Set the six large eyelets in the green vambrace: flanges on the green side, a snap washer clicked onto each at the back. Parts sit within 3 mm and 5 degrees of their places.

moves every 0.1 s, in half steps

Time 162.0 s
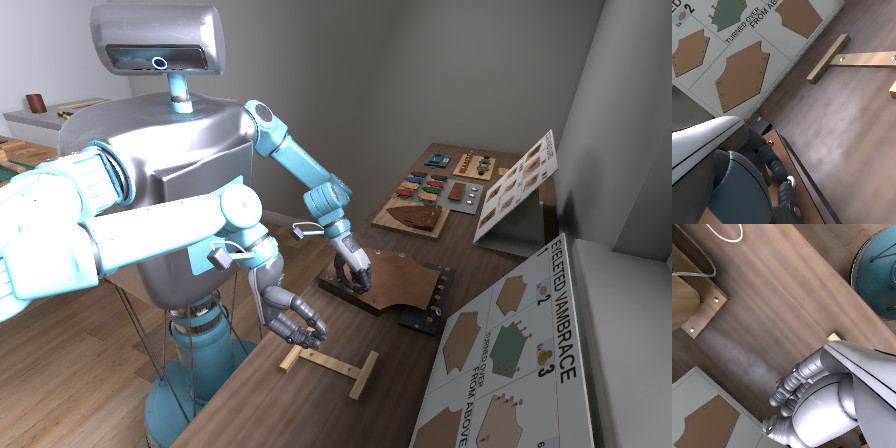C530 R496604345585535460469594515012t515534624i521560625m504561625e416553314 L513639412500600499424501565000t517464605i519443606m506457574e501615497

hold
Lm500500497
Lt500498500m500500497
Lm500500497
Lt500499500m500500498
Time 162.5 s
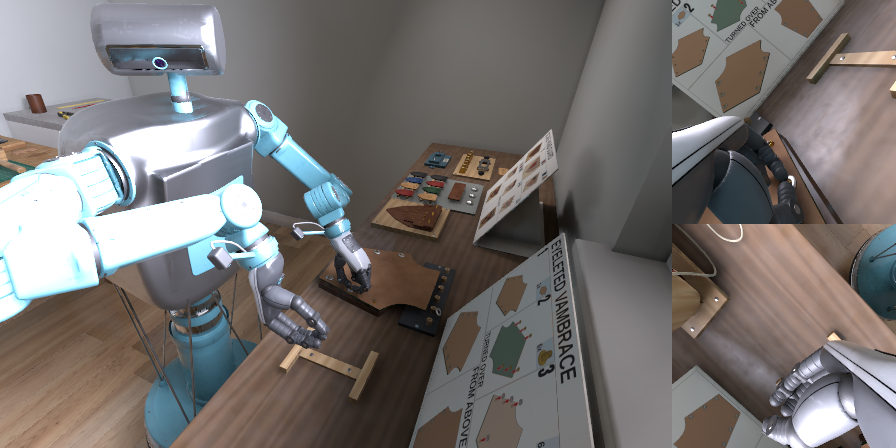C530 R496604345585535460469594515012t515534624i521560625m504561625e416553314 L513639412500600500424500565000t518463605i519444606m507457569e501615497

L500502500m500500501
L500496500t500501500i500499500m500500502
L500490500t500502500
L500484500t500503500i500497500
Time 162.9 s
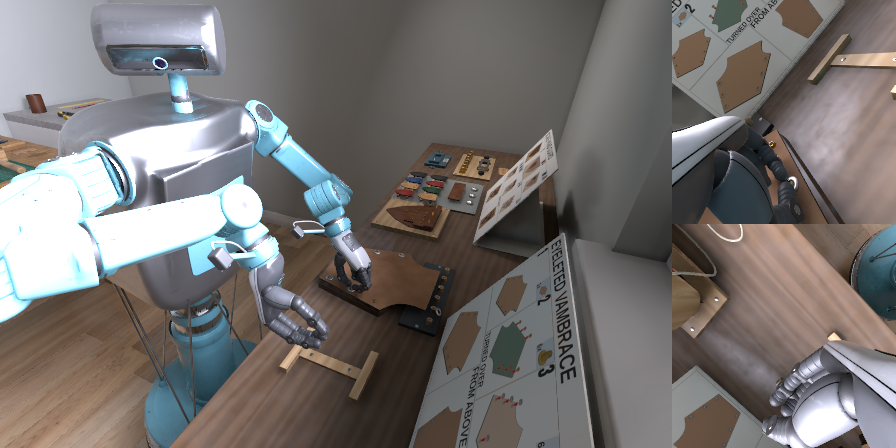C530 R496604345585535460469594515012t515534624i521560625m504561625e416553314 L513638412500600500424500565000t518464605i519443606m507457570e501615497

L508480500500508500500t500508502i499492501m500500502
L518480500500518502500i499492501
L528478502500526504500t500506502m500500502
L534476502500532504500t500503500i499497501m500500502
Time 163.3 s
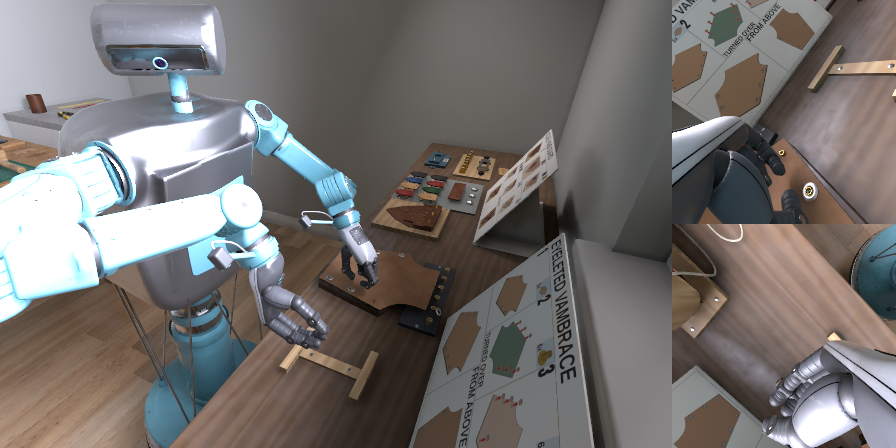C530 R496604345585535460469594515012t515534624i521560625m504561625e416553314 L517633412498600500434499575010t518471607i518435607m507457572e504612498

L538482500498536504500m500500502
L538494500498538504500e518470524
L540500502498536504500
L540500502498536504500
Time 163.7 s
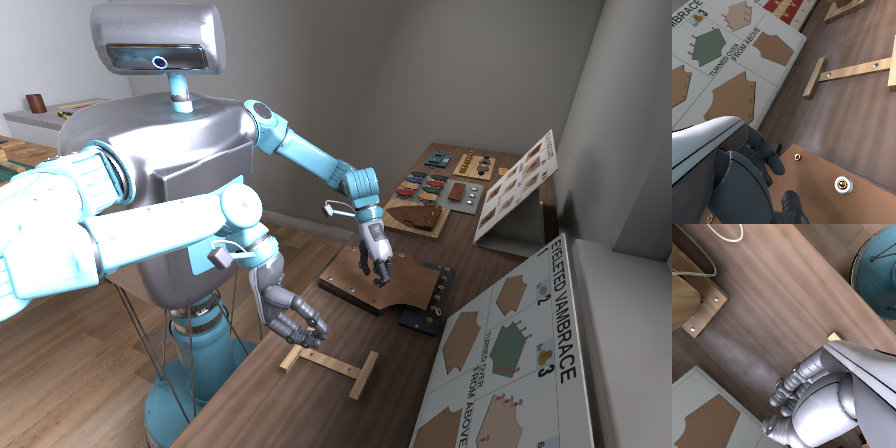C530 R496604345585535460469594515012t515534624i521560625m504561625e416553314 L525632412496600500456498590012t518472606i517434608m507457574e508606503

L538500500498536504500
L538500500498536504500
L538500502498536504500
L538500502498536502500
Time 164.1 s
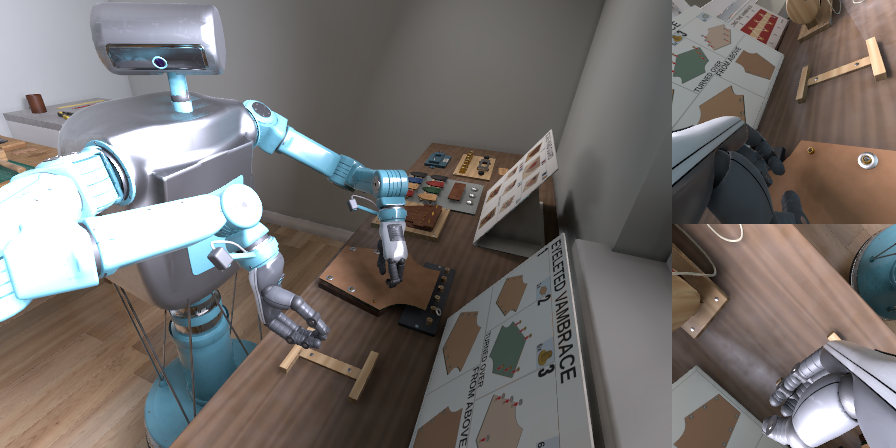C530 R496604345585535460469594515012t515534624i521560625m504561625e416553314 L533632412493600501482498598012t518472606i517434608m507457574e511601502

L538500500500536502500
L538500500500536504500
L538500500498536504500
L538500500498538504500
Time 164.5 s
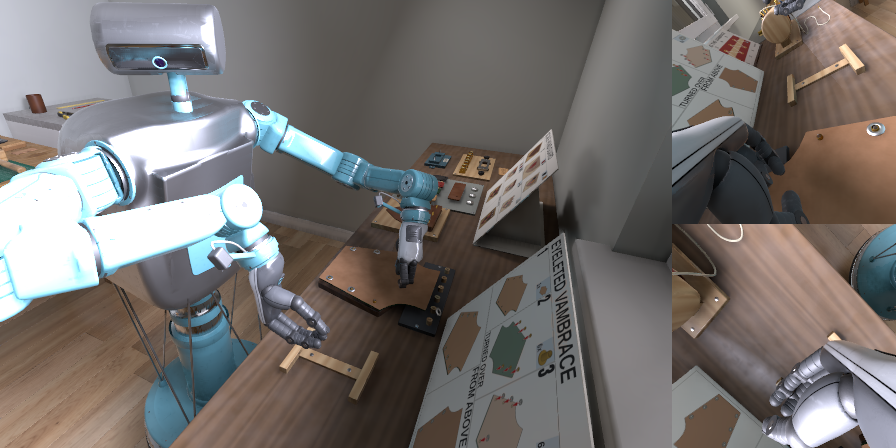C530 R496604345585535460469594515012t515534624i521560625m504561625e416553314 L540632412490600502505499600012t518472606i517434608m507457574e513597496

L538500502500538502500
L536500500500536502500
L530500500500528502500
L520500500500518502500
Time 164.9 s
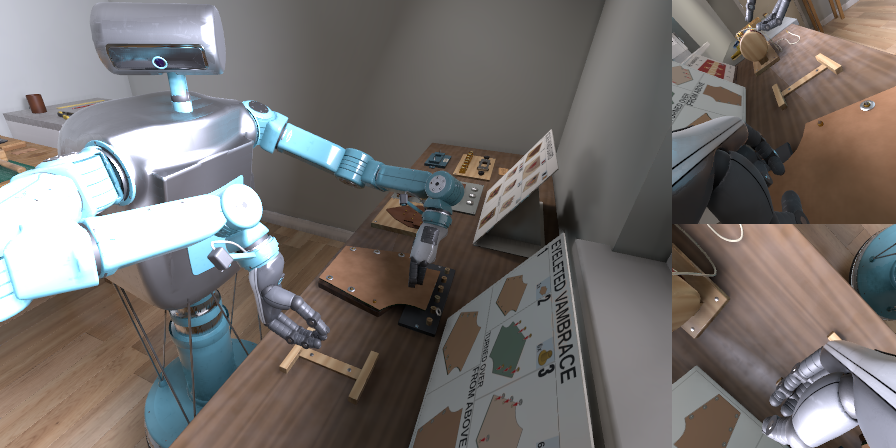C530 R496604345585535460469594515012t515534624i521560625m504561625e416553314 L548632412488599504531500595012t518472606i517434608m507457574e516591484

L510500502500510500500
L504500500
hold
hold
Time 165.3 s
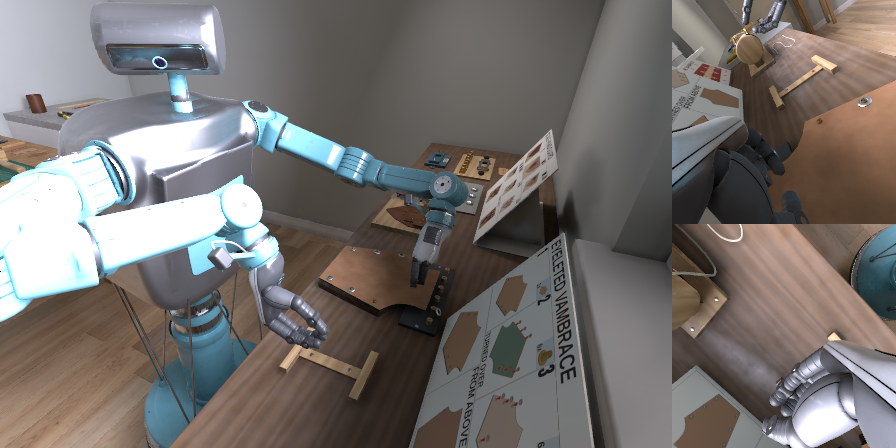C530 R496604345585535460469594515012t515534624i521560625m504561625e416553314 L548632412489599504534500594012t518472606i517434608m507457574e516589481

hold
B503503495
B513510482
B526518466
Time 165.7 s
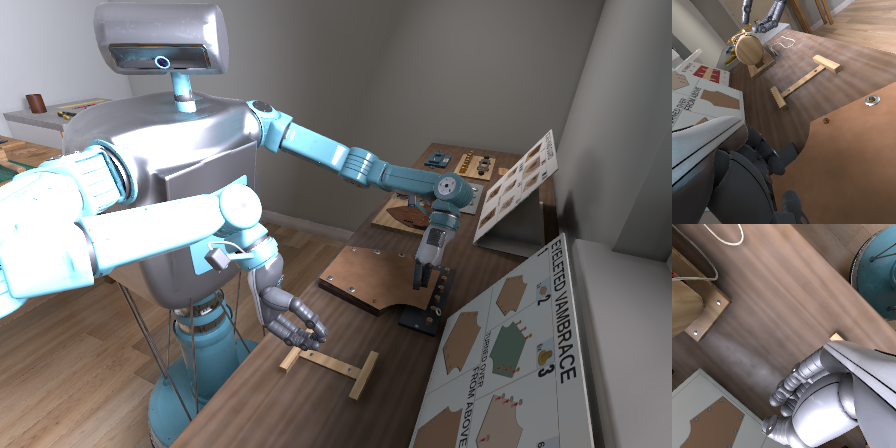C530 R496604342583534456470594516012t515534624i521560625m504561625e416553315 L551631408489599505537500593012t518472606i517434608m507457574e519589480

B533523458
B531522461
B521515473
hold
